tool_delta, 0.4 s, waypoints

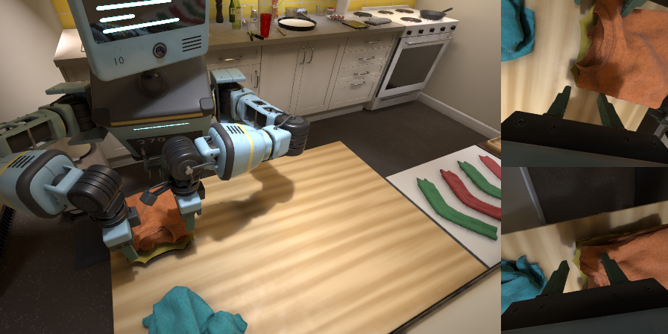R -275 567 320, 1 100 3, -45 -2 89, 60. L -147 552 388, -8 100 -3, -43 -1 90, 50. Base. Camera 648, 3 68 73, 100 -4 0

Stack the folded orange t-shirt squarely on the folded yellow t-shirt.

R500498486501500500500 L478499471 B500500500
